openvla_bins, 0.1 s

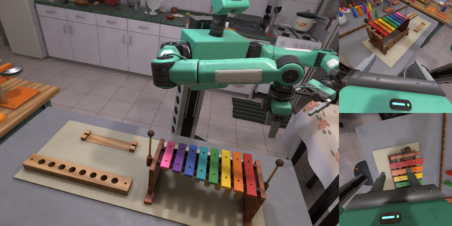R 341 51 710, 3 82 57, -22 56 -80, 60. L 554 -35 893, -81 58 7, -36 -59 72, 110. Base. Camera 811, 10 -79 -60

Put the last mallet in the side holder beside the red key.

126 124 129 128 128 128 138 128 128 128 128 128 128 255 128 128 128
